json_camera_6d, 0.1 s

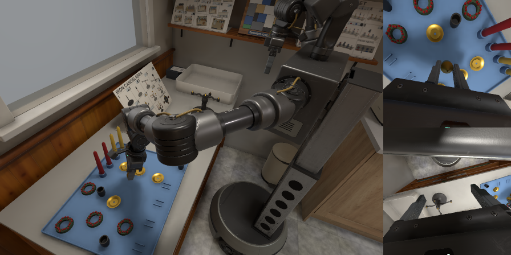R 328 -264 827, -8 76 64, -38 57 -73, 110. L -251 188 790, -32 79 53, -37 -62 69, 29. Base. Camera 766, 8 -76 -64
{"right": {"position": [0.328, -0.264, 0.827], "rotation": [0.921, 0.303, -0.246, -0.382, 0.573, -0.725], "gripper": 0.110}, "left": {"position": [-0.251, 0.188, 0.790], "rotation": [-0.872, -0.027, -0.488, -0.370, -0.618, 0.694], "gripper": 0.029}, "base": [0.000, 0.000, 0.000]}

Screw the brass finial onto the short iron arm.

{"right": {"position": [0.328, -0.264, 0.827], "rotation": [0.921, 0.303, -0.246, -0.382, 0.572, -0.726], "gripper": 0.110}, "left": {"position": [-0.227, 0.149, 0.824], "rotation": [-0.913, -0.097, -0.396, -0.249, -0.637, 0.729], "gripper": 0.019}, "base": [0.000, 0.000, 0.001]}
